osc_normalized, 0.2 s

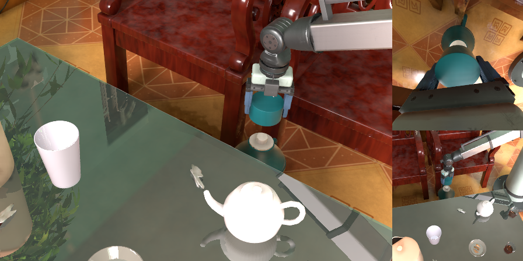R 5 -769 403, 0 0 -100, -50 87 0, 84. Camera 899 -381 1225, -60 -40 -69, -58 81 3

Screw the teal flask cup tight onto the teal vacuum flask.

[-0.012, 0.002, -0.206, 0.001, -0.001, 0.007, -0.60]
